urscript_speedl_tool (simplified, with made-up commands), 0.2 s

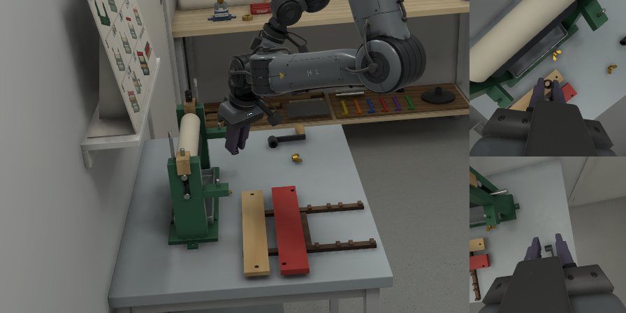R -9 692 1844, -47 88 0, -1 0 100, 32. L -60 714 1495, -22 94 27, 76 0 65, 17. Base. Camera 1648, -4 45 89, 100 9 0

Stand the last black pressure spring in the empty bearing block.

right: speedl(in_tool([0.000, 0.000, 0.000, 0.00, 0.00, 0.00]), a=5)
right: rq_move(169)
left: speedl(in_tool([0.031, -0.210, -0.150, 0.54, 0.07, -1.11]), a=5)
left: rq_move(255)
set_base([0.000, 0.000, 0.00])
